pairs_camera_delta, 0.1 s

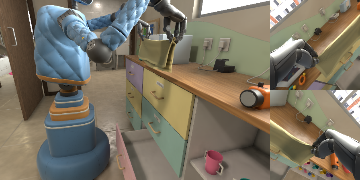R 166 -216 634, 7 94 34, 96 -16 24, 0, tips 18 39 123, 24 55 126, 6 53 126, -13 48 121. L 62 -335 968, 8 96 26, -100 7 4, 0, tips 19 -40 122, 24 -56 126, 6 -54 126, -13 -48 121. Camera 1021, 3 -94 -33

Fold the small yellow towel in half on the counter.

R: position x=+0 y=+0 z=+0 grip=+1 thumb thumb_x=+4 thumb_y=+34 thumb_z=-17 index index_x=-2 index_y=-26 index_z=-12 middle middle_x=+0 middle_y=-13 middle_z=-7 ring ring_x=+0 ring_y=+0 ring_z=+0 | L: position x=+0 y=+0 z=+0 thumb thumb_x=+3 thumb_y=-32 thumb_z=-17 index index_x=-2 index_y=+27 index_z=-13 middle middle_x=+0 middle_y=+15 middle_z=-8 ring ring_x=+0 ring_y=-1 ring_z=+0
